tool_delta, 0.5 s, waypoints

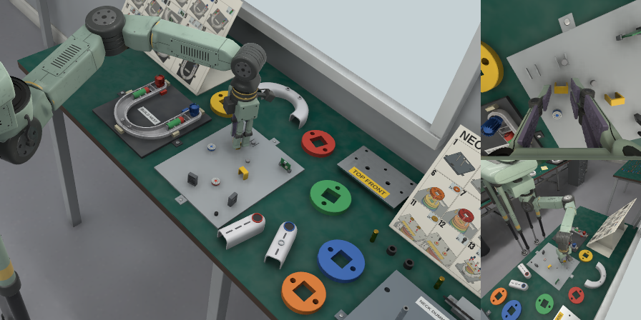R 101 1053 1081, 0 100 0, 37 0 -93, 34. Base. Camera 1093, 7 73 68, 99 -10 0

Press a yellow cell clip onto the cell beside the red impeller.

R500500506500500501479 B500500500
